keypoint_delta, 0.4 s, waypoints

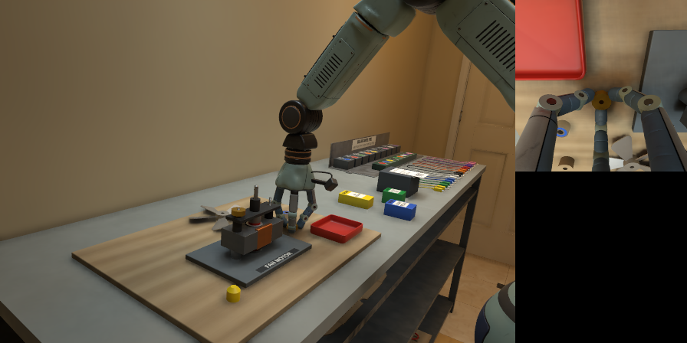R 103 323 833, 1 100 -1, -93 1 -37, 22, tips 0 -19 146, 17 9 147, -16 9 146. Base. Camera 353, 2 24 97, 100 -7 0

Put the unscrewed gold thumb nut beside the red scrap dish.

R500502500508500504492500496t500494500i505503500m495503500 B500500500
